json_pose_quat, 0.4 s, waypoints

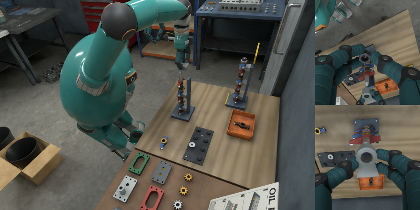R 420 -73 304, 0 1 -100, 36 93 1, 21, tips 0 -19 144, 12 19 146, -12 19 146. L 295 57 371, -2 0 -100, 76 65 -1, 7, tips 0 12 145, 12 -12 146, -12 -13 147. Base. Camera 431 -844 780, -14 72 -68, 99 9 -10
{"right": {"position": [0.420, -0.073, 0.304], "rotation": [0.000, -0.181, -0.983, -0.005], "gripper": 0.021, "thumb": [0.000, -0.019, 0.144], "index": [0.012, 0.019, 0.146], "middle": [-0.012, 0.019, 0.146]}, "left": {"position": [0.295, 0.057, 0.371], "rotation": [0.009, -0.419, -0.908, 0.002], "gripper": 0.007, "thumb": [0.000, 0.012, 0.145], "index": [0.012, -0.012, 0.146], "middle": [-0.012, -0.013, 0.147]}, "base": [0.000, 0.000, 0.000]}

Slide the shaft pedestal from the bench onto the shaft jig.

{"right": {"position": [0.420, -0.071, 0.278], "rotation": [-0.001, -0.172, -0.985, -0.008], "gripper": 0.006, "thumb": [0.000, 0.004, 0.134], "index": [0.012, -0.001, 0.138], "middle": [-0.012, 0.000, 0.139]}, "left": {"gripper": 0.000, "thumb": [0.000, 0.005, 0.142], "index": [0.012, -0.007, 0.144], "middle": [-0.012, -0.008, 0.145]}}
